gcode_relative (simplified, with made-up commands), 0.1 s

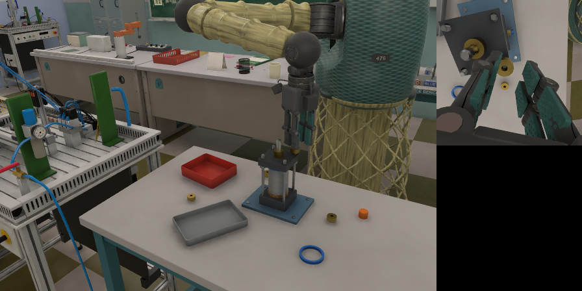R 693 -277 200, -1 0 -100, -64 77 0, 30. Base. Camera 1600 -281 607, -88 -21 -43, -21 98 -5

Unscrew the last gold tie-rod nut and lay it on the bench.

G91 G1 X1.0 Y0.3 Z0.8 A0.2 B0.0 C-11.4 S30.4
